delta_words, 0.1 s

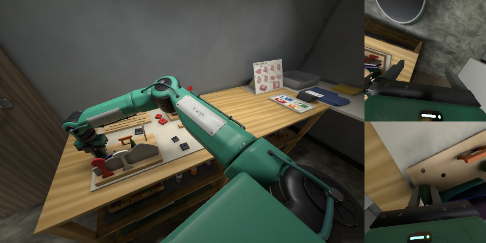R -401 512 366, 0 100 2, 98 0 17, 27. L -511 312 20, 0 100 0, -82 0 -57, 110. Base. Head -34 39. Camera 567, 0 63 78, 100 0 0

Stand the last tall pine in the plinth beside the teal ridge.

R left 1 open 16 L right 0 B500500500
